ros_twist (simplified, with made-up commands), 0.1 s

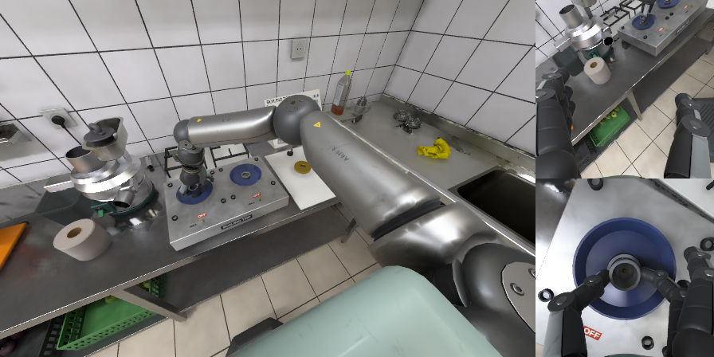R 688 48 937, 32 18 -93, 56 -83 3, 33, tips 0 -26 144, 23 78 145, 0 25 146, -23 77 145. L 279 478 1159, 73 -46 -51, -65 -70 -30, 126, tips 0 76 145, 23 -74 147, 0 -74 147, -23 -74 147. Base. Head -24 45. Camera 127 -30 1475, 65 -28 -71, -40 -92 0

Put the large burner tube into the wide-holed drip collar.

right_twist: {linear: {x: 0.000, y: 0.000, z: 0.000}, angular: {x: 0.00, y: 0.00, z: 0.00}}
right_gripper: {position: 0.034}
right_thumb: {thumb_x: 0.000, thumb_y: 0.000, thumb_z: 0.000}
right_index: {index_x: 0.000, index_y: 0.000, index_z: 0.000}
right_middle: {middle_x: 0.000, middle_y: 0.000, middle_z: 0.000}
right_ring: {ring_x: 0.000, ring_y: 0.000, ring_z: 0.000}
left_twist: {linear: {x: 0.000, y: 0.000, z: 0.000}, angular: {x: 0.00, y: 0.00, z: 0.00}}
left_gripper: {position: 0.126}
left_thumb: {thumb_x: 0.000, thumb_y: 0.000, thumb_z: 0.000}
left_index: {index_x: 0.000, index_y: 0.000, index_z: 0.000}
left_middle: {middle_x: 0.000, middle_y: 0.000, middle_z: 0.000}
left_ring: {ring_x: 0.000, ring_y: 0.000, ring_z: 0.000}
cmd_vel: {linear: {x: 0.000, y: 0.000}, angular: {z: 0.00}}
head: {pan: 0.00, tilt: 0.00}
